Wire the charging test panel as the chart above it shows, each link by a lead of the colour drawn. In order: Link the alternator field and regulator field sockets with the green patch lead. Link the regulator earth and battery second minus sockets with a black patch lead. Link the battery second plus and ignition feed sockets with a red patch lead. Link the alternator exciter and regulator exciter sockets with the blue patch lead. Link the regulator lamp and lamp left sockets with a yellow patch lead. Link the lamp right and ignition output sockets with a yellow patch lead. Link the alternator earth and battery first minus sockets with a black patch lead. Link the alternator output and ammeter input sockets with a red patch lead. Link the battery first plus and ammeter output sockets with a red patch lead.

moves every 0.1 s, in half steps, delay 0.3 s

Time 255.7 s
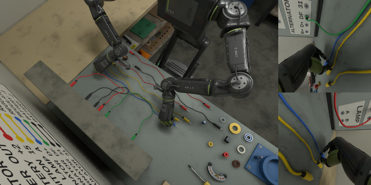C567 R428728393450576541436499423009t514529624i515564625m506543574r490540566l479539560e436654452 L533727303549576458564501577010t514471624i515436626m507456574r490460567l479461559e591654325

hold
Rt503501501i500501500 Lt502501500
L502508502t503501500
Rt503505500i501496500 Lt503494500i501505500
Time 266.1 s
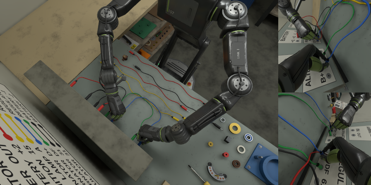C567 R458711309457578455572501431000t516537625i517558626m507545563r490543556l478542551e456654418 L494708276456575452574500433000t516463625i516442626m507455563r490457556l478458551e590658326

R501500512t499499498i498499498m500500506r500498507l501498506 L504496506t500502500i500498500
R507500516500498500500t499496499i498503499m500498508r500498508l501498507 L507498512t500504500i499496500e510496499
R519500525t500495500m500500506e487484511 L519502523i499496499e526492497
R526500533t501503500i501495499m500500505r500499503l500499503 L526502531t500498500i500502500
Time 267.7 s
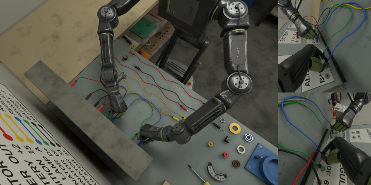C567 R460712311460580455575500434000t516538623i517554624m507544565r490541558l479540553e455655420 L495709277457577453574500432002t516465625i516440626m506456571r490459564l478460557e589657326

Rt501525489i502480490r500501499 Li500506498l500501501
hold
L494504494500500500500t500495499i501507498
Rt501524490i502481491 Lt501491497i502511496m500500498r500500498l501500499
Rt501523490 Lt502487496i503515495m500500497r500500497l501499497
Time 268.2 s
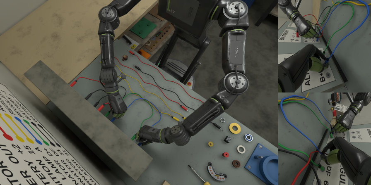C567 R460712311460580455575500434000t517539623i518553623m507545563r490542556l478542551e456656419 L494709276457577453574500433001t515464625i516441626m506456574r490460565l478460559e585658326

Rt501522491i502482492 L494502496t501490497i502511497r500500498l501500498
L500500502t500497499i500504499m500500501r500500501l500500501
Ri502483492 L506498508t499502500i499498500r500500502
Rt501521492i502484493 L506498508t500504500i499496500m500500502r500500502
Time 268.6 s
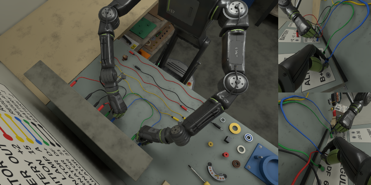C567 R460712311460580455575500434000t517539623i519553624m507545563r490542556l478542551e456656419 L494709276456577453574500432000t515464624i516441626m506456572r490460563l479460557e585658326

Rt502520492i503485493 L504500506t500505500i499495500l500500501
Ri503486494 L504504506t500506500i499495499m500500501
Rt501519493 L505504510i500497499
L509504516i500499500
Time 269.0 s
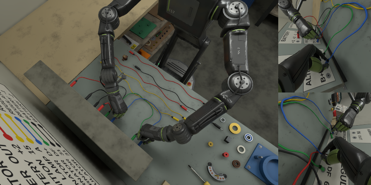C567 R461712311461580455575500434000t516538624i517552623m507545563r490542556l478542551e456656419 L496708277456577453574500433004t515466624i515438626m507456573r490460565l478460559e589657326

L511502515t500499500i500502500r500500501e526490497
Rt498513495i497490496r499500501 L504504508t501491498i501507498m500501499r500499500
Rt497508498i496496499m500500502r500500502l501499502 L494506498t501495500i501505500m500501500
Rt498505498i497498499m500499504r500499503l501499503 L488506495t500497501
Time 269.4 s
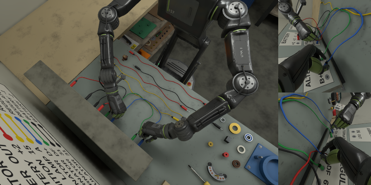C567 R459711310460580455575500434000t519539624i521553624m507545563r490542556l478542551e456655419 L498708281457577453574500433011t514471624i515435625m507456574r490460565l478460559e594657325

Rt499507498i499497499r500499503l501499503 L488504493t500499501i500501501r500500501
Rt499509498i499496499 Lt500500499
Rt500510498i500495499m500500501r500500501 L492502492t501489496i501511496m500500499r500500499l501500499
Rt500511497i500494498 L489502487t500498500i500503500m500499500r500501500l501501501
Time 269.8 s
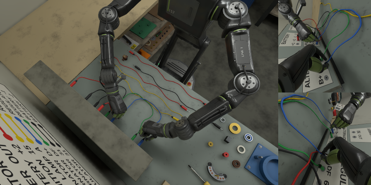C567 R460712311460580455575500434000t517538623i518553623m507544566r490542558l479541553e456656419 L498709281456577453574500433002t515466625i516440625m507457574r490459565l478460559e595656325

Rt500512496i501492497 L485502483t501492498i501508497m500500499r500500499l500500499
Rt500513496 L481500479t501482493i503517492m500500497r500500497l500500498
Rt500514495i501490496 L481502477t503475488i505524488
Rt500515495i501489496m500500499r500500499l500500499 L483500475t501481492i504518492m500500497r500500497l501499497
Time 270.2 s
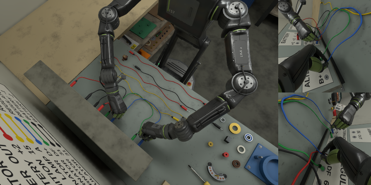C567 R460712311460580455575501434000t517538624i518553624m507544567r490542560l479541554e456656419 L498709280456577453574501432000t516462623i516445624m507457574r490460566l479461559e593657325

Rt500516494i501488495m500500498r500501498 L485502477t501479491i504519491m500500497r500500497
Rt500517493i501487494l500500498 L489502479t500481492m500500497l501499498
Rt500518493i501486494m500501498r500501498 Lt500483493i503516493m500500497r500500497l500500498
Ri501485494m500501498l500501498 Lt499486495i502513495m500500497l500500498
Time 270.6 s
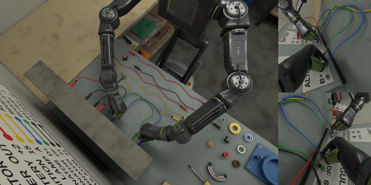C567 R460712311460580455575500434000t517539624i519553624m507544567r490542559l479541554e456656418 L496709278456577454573501432000t518459623i517448624m507457570r490460562l479460556e588657326

Rt500520492i501484493r499501498 Lt499489496i502511496m500500497r500499497l500500498
Rt500521491i500483492m500500499 Lt498491497i501509497m500500497l500499498
Rt498520492i496484493 L487502479t498493498i501507498r500499498
Rt496518493i494487494m500500499 Lt498495498i500505498m500499498r499499498l500499499
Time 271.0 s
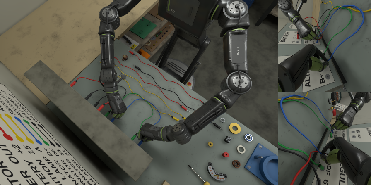C567 R459711311460580455575500433000t519539624i521553624m507545564r490543557l478541552e456656418 L496708278456578454573501432000t518459623i517447624m507456566r490460559l479460553e588658326

Rt500517493 Lt498497499i500503499
Rt501518493i502485494 Lt497497499m500499501r500499500
R469496484i502486494 L489502481t497498500i499502500r500499501l500500501
R484496495t500512496i501492497m500499503r500499502l500499501 L496498494t497501500i499499500m500501503r500501502
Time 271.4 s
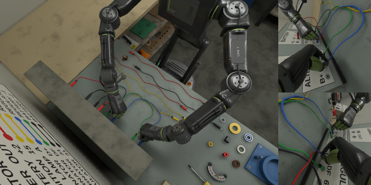C567 R460712311460580455575501434000t516539624i517553624m507545563r489543556l478542551e456656418 L496708278456578454573501432000t518459623i517447624m507456563r490458556l478458551e588658326

R502494506t498500499i498501500m499499506r500499503l501499503e481472515 L504494506t497507501i499493501m500500504r500502506l501502505
R513478517t499492501i498510502m499499509r500498508l501497506 L509486516t497510501i498489501m500501505r500501505l501502507
R522464533t498491501i496512502m500499508l501498507 L519474527t498510501i498489501m500502505r500500503
R523454563498504500500t499492501i497511502m500500505 L534462538498498500500t499506500i499494500m499502504r500500502l500501503e554468497
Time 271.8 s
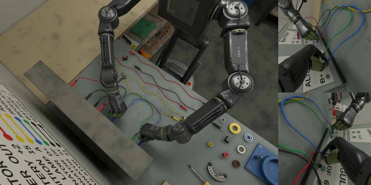C567 R460712311459579455574500433000t516538624i518553624m507544565r490543557l478541552e456655419 L496708278457577453573500432000t518460624i517447625m507456566r490459558l478458552e589657326

R515452589500508500500t500497500i499504500r500499503 L546458546498492500500i500498500m499501503r500500502
R499464590502518498500 L544468544502480496500m500500502r500500502
R484482581506528496500i500499500 L536484536504470494500m500499502r500500502
R470490569510534495500 L531492526506466492500r500500502
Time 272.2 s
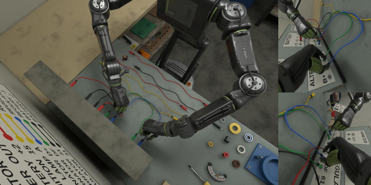C567 R463705320458579455573500431010t515529625i515565626m506543574r490541565l479539559e448644426 L500703283458577452575500434009t515470624i515436625m506458572r490459563l479461559e599652325

R467494562512534493500 L529496522511466489500
R469496560515532491500 L527496519513466485500e498452502
R471498561516530491500 L529496520511466485500e492458502
R473498561518530491500 L527496521509466484500e490468501
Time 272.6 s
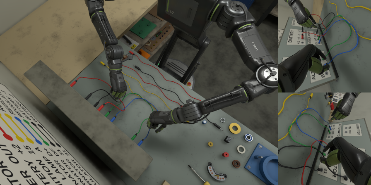C567 R459701337452582469557502418009t515529624i515564626m506544574r490540566l479539559e441640438 L509700291472580447587499452010t515471624i515435625m506457574r490460566l479461559e610642326

R471500561518530493500 L527500521509466482500e488476501
R471500561518530495500 L527502521509468482500
R471502561518532497500 L527506521507466482500
R473502563514532501500e495484520 L527506521501466486500
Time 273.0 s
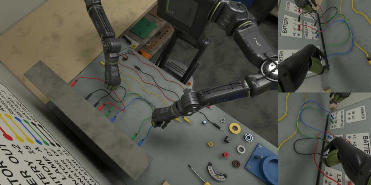C567 R452701351453588491537510408009t515529624i515564626m506544574r490540566l479539559e438637445 L516700295495587450596491474010t515471624i515435625m506457574r490459566l479461559e611633327

R473504565512532505500 L529506524497466488500
R472504567508534508500 L529508524492464492500
R476506567503534512500 L529512524488464495500
R477508563497532516500 L527514523486466499500
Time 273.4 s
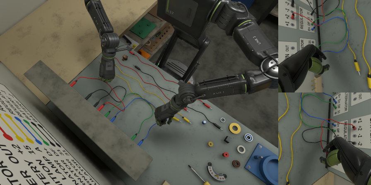C567 R446702365454588512514521403009t515529624i515564626m506544574r490540566l479539559e436635450 L523702299517588455598481498010t515471624i515435625m506457574r490459566l479461559e609630327

R479508559495532516500 L525512521484466503500
R481510557493530518500 L523512519482468505500
R483514553491530518500 L521516519482468507500e478512495
R485516551489530517500 L521518519482468509500
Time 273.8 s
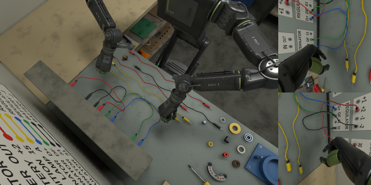C567 R440703379451583525487521403009t515529624i515564626m506544574r490540566l479539559e435635456 L530705304531583454594479526010t515471624i515435625m506457574r490459566l479461559e608631326

R485516549489530515500e500512502 L519518517484468509500
R488522545489530513500 L517522515485468509500
R490526538489532513500 L513524511485468509500
R492532530493530510500 L510528509490468505500
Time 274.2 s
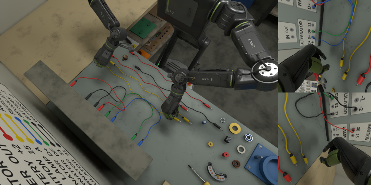C567 R436707391447579531463511408009t515529624i515564626m506544574r490540566l479539559e433638461 L535709308538578451586489551010t515471624i515435625m506457574r490459566l479461559e604634325

R495536522496526506500 L504528504494472504500
R495538512498520504500 L502528502496480502500
R500536504500512502500 L500524502498488502500
R502526500500506500500 L500518500500494500500
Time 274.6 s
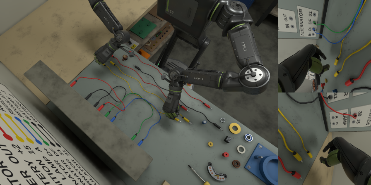C567 R434713399448577537442501418009t515529624i515564626m506544574r490540566l479539559e433642460 L537715310546577455571499570010t515471624i515435625m506457574r490459566l479461559e597640324

R502516500 L500510500
L500504502
hold
hold
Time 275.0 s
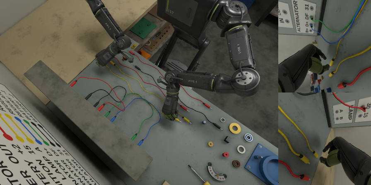C567 R433720400451577541435500424009t515529624i515564626m506544574r490540566l479539559e434648456 L537720309549576458565500576010t515471624i515435625m506457574r490459566l479461559e592645324

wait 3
R502498498 L502498500
L504498498
hold
hold
L500498502
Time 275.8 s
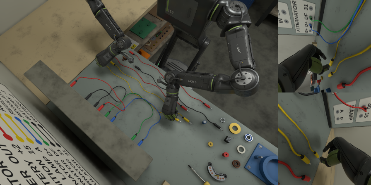C567 R433721399451577541436500424009t515529624i515564626m506544574r490540566l479539559e434649456 L537721310549576458565500576010t515471624i515435625m506457574r490459566l479461559e591645324

R500502502 L500498502500498500500
R500516506 L500504500500490500500
R500528508500498500500e502510494 L502508498500484500500e478508503
R500520506 L502510496500480502500e476508503
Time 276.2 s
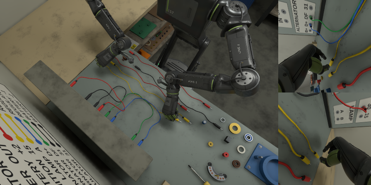C567 R433721399451577541436500423009t515529624i515564626m506544574r490540566l479539559e434649456 L537721309549576458565500576010t515471624i515435625m506457574r490459566l479461559e592645324

R500504502 L500510496500480502500
R502508500 L500516498
R502520502 L502522500
R502518502 L502518502500500500500
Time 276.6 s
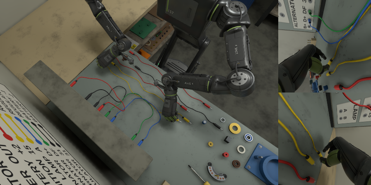C567 R433725400451577541436500423009t515529624i515564626m506544574r490540566l479539559e434650455 L538723308553577464555501584010t515471624i515435625m506457574r490459566l479461559e588647325

R502512500 L502510502
L502506502t501500500
R502510502 Li500501500
Ri500500499
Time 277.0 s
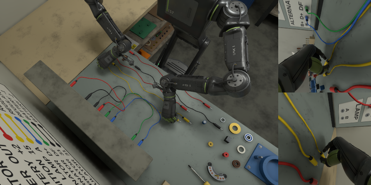C567 R433728400450577541436500423009t514529624i515564626m506544574r490540566l479539559e435652455 L538727308554577466552501585010t514471624i515435625m506457574r490459566l479461559e586649325

Rt502500500
Rt503500500 Lt502500501
Ri500501500
Rt503502500i500499500 L502508502t502497500i500504500
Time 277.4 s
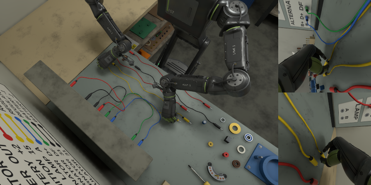C567 R433728400450576541436499423009t513529624i515564625m506544574r490540566l479539559e435652454 L538727308554577466552501585010t514471624i515436625m506457574r490459566l479461559e586650325

Rt503507499i501495499m500500498r500501498l500500499 Lt502494500i501505500
Rt503510498i502492498m500500497r500500497l501500497 Lt502493500i501506500
Rm500500497 L504508502i501507500
Rt502506498i501492498m500500497r500500497l501501497 Lt501494499i501508499
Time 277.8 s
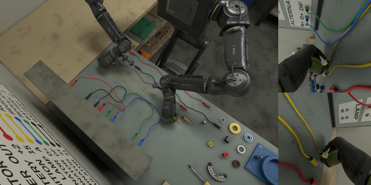C567 R433728400450576541436499423010t513529624i515564625m506544574r490540566l479539559e435652454 L537727308554577466552501585009t513470625i515437626m506457574r490459566l479461559e586650325

Rm500500497r500500497 Lt501494499i501509499
Rm500500497l500500498 Lt501496499i501507498
Rm500500497r500500497l500500498 Lt501493498i502511497m500500498r500500498l500500499
Rm500500497l500500498 Lt502489497i503515495m500500497r500500497l501500497
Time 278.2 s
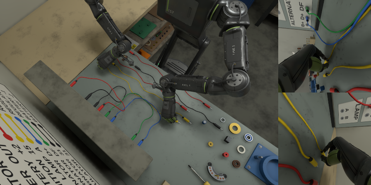C567 R433728400450576540436499423001t514537622i515562624m506544570r490540562l479539556e435652454 L537726308554577465552502585001t514464625i515439627m506457574r490459566l479461559e586650325

Rm500500497r500501497l500501498 Lm500500497r500500497
Rm500500497l500501498 Li503516495m500500497r500500497l501499497
Ri501493498m500500497r500501498 Lt501490497m500500497r500500497
Rm500501498r500501499l500501499 Lm500500497r500500497l500499498
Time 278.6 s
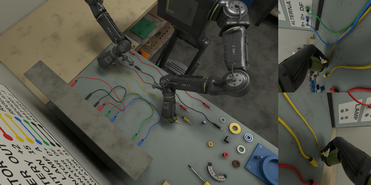C567 R433728400450576540436498423001t515537622i515562624m506544566r490540559l479540553e435652454 L537726308554577465552502585000t514463625i515440627m506457572r490460564l479461557e586650325

Rt501502500i501494499r500501499
Rt500501500i500497500 Lm500500497r500499497l500500498
Rt500499500i500501500m500499501r500499501l500499501
Rt500498500i500502500r500499501 Lm500500497r500499497l500499498
hold
Lm500499497r499499498l500499499
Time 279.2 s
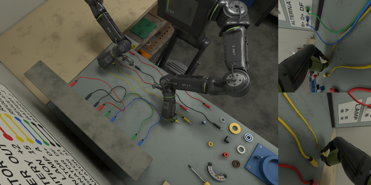C567 R433728400450576540436498423001t515537622i515562625m507545563r490542557l478541551e435652454 L537726308554577465552502585000t514463625i515440627m506456567r490459559l479460554e586650325

hold
hold
R504506502t501497502i500500501m500499509r500500507l501499506
Rt501499502i500498501m500500511r500500508l501499507
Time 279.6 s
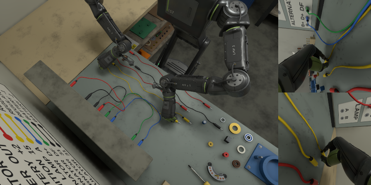C567 R433728400450576540436499423003t514536622i515563624m507544564r490541558l478540552e435652454 L537726308554577465552502585000t514463625i515440627m506456564r490458556l478459552e586650325

hold
Rt501502501i500496500
Rt501503500i501495500
Rt501504500i501494500
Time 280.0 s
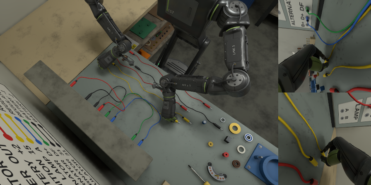C567 R433728400450577540436499423003t514535623i515563625m507543571r490540563l479539557e435652454 L537726308554577465552502585000t514463625i515440627m506455563r490458556l478459551e586650325

Rt501503500i501493500
Rt501503499i501495498m500500499
Rt502507497i502491496m500500497r500500498l500500499
R502508506502500498500t502510496i502489495r500500497l501500497
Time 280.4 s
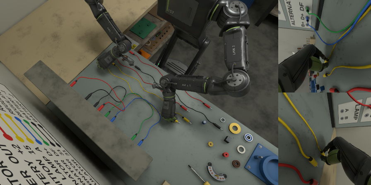C567 R433728399450577540436499423001t514536624i515561626m507544575r490541566l479539559e435652454 L537726308554577465552502585000t514463625i515440627m506455563r490458556l478459551e586650325

R504508506i502488496m500500497
Rt501508498m500500497r500500497l501501497
Rm500500497r500500497
Rm500500497l500500498
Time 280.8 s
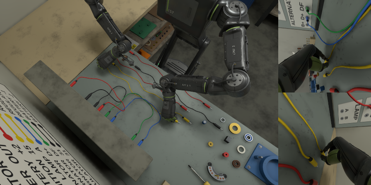C567 R433728399450576540436499423000t514538624i515561626m507544572r490541564l479539558e435652454 L537726308554577465552502585000t514463625i515440627m506455563r490458556l478459551e586650325

Rm500500497r500500497l500500498
Ri502487496m500500497l500500498 Li503517494r500499500l500499499
R504498504t502510496i503485495m500500497r500501497l500501498 L506498504t502487495i503519493
R504484506m500500497l500501498 L506486506
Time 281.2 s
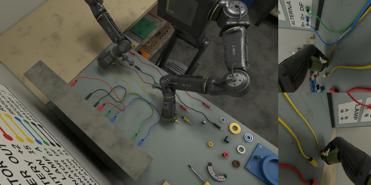C567 R433728400450576540436498423000t514538624i515561626m507544568r490541560l479540554e435652454 L537726308554577465552502585000t514463625i515440627m506455563r490458556l478459551e586650325

R508462504t501511496m500500497 L504464506t502487496i503516495
R512446503t501509497i501490497m500501498r499501499l500501499 L503446510t501491498i502511497e504468498
R510460505t501505499i500494499 L501458510t501492498i502509497m500500501l501501501e502472498
R504484504m500500501 L502482506r500500501e500492500
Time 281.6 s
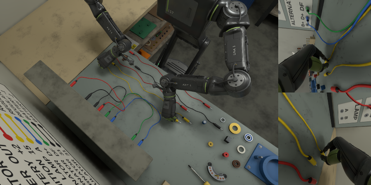C567 R433726400450576541436500423000t515537624i517559625m507544564r490541557l479541552e435652455 L538725308555577466552500585000t514464625i516442626m506455563r490457556l478458551e587649325

Rr500500501l500500501 Li501508497m500500502l501501502
R500498498i501494498m500499502 Lr500501501
hold
hold
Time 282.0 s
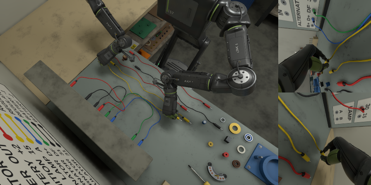C567 R435719401450577541436500423001t515536624i516560626m507545564r490542556l478542551e434648456 L538718310554577466552500585001t514465625i517442626m506455564r490457557l478459551e588644325

R506466504500494500500e498474506 L502468506500504500500
R508432504500488500500 L501436510500512498500
R514416509502478496500t501507498r500500501l501499501 L505420514502524496500
R517418513506470494500 L511422521506532494500
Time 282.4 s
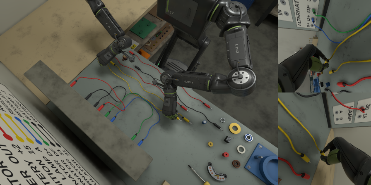C567 R435719400450577541437500423001t515536624i516559626m507544565r490542557l478542552e434648456 L538717310554577466553500585001t514465625i516442626m506455565r490458558l478459553e588644325

R523426519511468491500 L519430527510534495500e562454505
R527438523511468487500t500506498 L524440531515534491500t501490497i501509497r500500501
R531448528511468485500t501507498i501493498 L530450534517532489500
R534456532513470485500t500506498i500494498r500500499 L534456536516532491500
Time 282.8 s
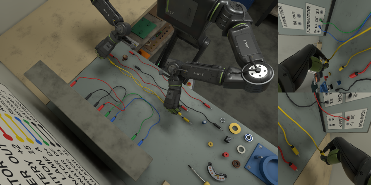C567 R437701402446577533452504412000t515536624i516560626m507544565r490542558l479541553e433638464 L538701313549577459568496573001t514465625i516442626m506455565r490458558l478459553e596636325

R534460532511470485500t501507498i501493498e507478556 L532460540518532493500t502490497i502510497r500500499
R534464530509470482500t501509497i501491497m500501499r500501499l500501499e509482559 L530464540518532493500
R531468526509470482500t501510497i501490497r500501498 L524468537518532493500t501491497i501509497
R525472521507468482500t501511496i501489496m500501498l500501499 L516470535518532495500
